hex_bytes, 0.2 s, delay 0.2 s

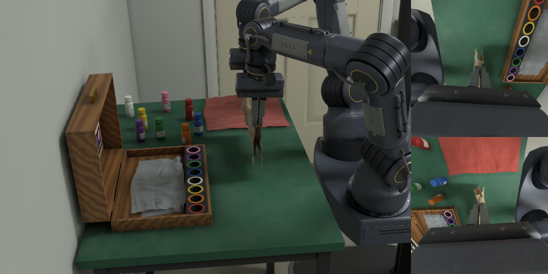R 87 585 1398, -7 100 0, 100 7 5, 3. L 95 586 1210, -7 100 0, -100 -7 -5, 3. Base. Camera 734, -3 46 89, 100 6 0

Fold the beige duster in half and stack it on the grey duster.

7377237B48CE804800FEC8C78DB7AB70C7F8800FFF800800800
